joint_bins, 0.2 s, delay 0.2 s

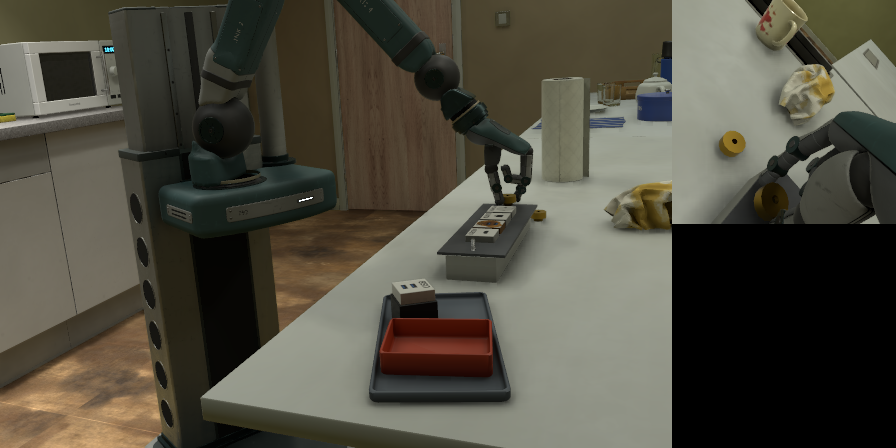R joints -39 18 122 3 0, 451 331 60, 0 0 -100, 78 62 0, 3, tips 2 33 125, 29 59 126, 7 43 71. Torso joints 470. Base. Camera 1216 -566 318, -80 55 -24, 58 81 -8

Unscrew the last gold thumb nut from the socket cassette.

128 128 128 128 128 28 131 123 128 125 132 128 128 128 128 128 128 128 128
